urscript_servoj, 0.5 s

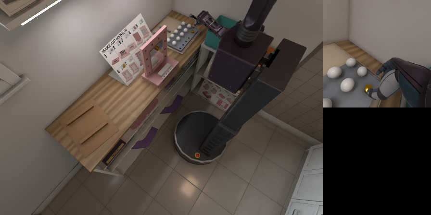R joints 19 36 5 66 5 -59 73, 517 -516 884, 34 8 -94, 23 -97 0, 25, tips 13 13 104, 12 66 105, 5 36 63, -8 33 55, -18 33 50. Torso joints 780. Base. Camera -22 556 1817, 29 -32 -90, -79 -61 -4
servoj([0.3309, 0.6237, 0.0814, 1.1583, 0.0867, -1.0211, 1.2825])
rq_move(176)
set_thumb([0.013, 0.013, 0.104])
set_index([0.012, 0.066, 0.105])
set_middle([0.005, 0.036, 0.063])
set_ring([-0.008, 0.033, 0.055])
set_little([-0.018, 0.033, 0.050])
set_torso([0.780])
set_base([0.000, 0.000, 0.0000])

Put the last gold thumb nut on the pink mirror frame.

servoj([0.3516, 0.6012, 0.0695, 1.0638, 0.0700, -0.9488, 1.2827])
rq_move(177)
set_thumb([0.012, 0.013, 0.104])
set_middle([0.005, 0.036, 0.062])
